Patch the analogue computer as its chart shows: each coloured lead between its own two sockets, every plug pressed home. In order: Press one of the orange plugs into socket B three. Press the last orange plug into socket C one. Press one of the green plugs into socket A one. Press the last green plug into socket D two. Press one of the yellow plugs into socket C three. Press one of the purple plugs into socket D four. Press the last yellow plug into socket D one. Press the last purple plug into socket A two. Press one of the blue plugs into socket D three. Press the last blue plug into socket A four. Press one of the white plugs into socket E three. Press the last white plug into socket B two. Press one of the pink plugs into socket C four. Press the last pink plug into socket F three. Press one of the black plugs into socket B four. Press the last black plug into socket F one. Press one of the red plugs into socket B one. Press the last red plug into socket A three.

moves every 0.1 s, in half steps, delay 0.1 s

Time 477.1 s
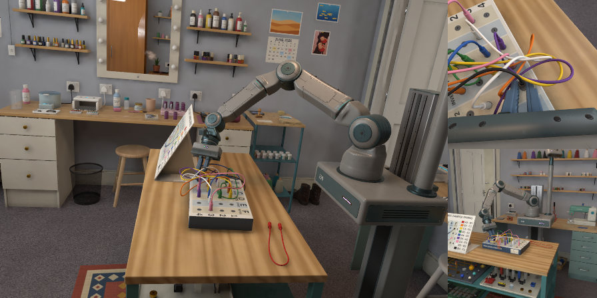C517 R489632566482581444405501532011e566531607

R497514502
R497514499
R497514499
R497514499
hold
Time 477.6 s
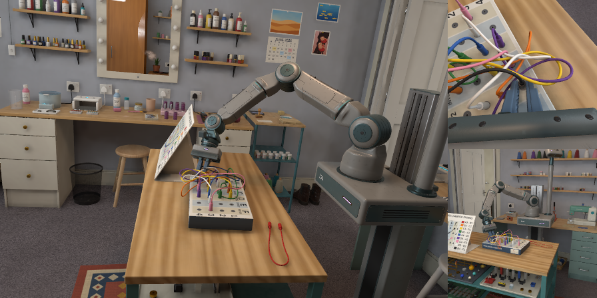C517 R489634566482581444405501532011e566533608

hold
hold
R497518499
R497526499
R497528499
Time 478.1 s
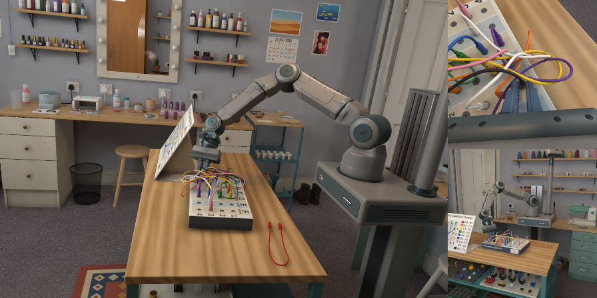C517 R489636566482580443405501532011e565534608

R497532499
R497532499
R497524499
R497518499
R497512499
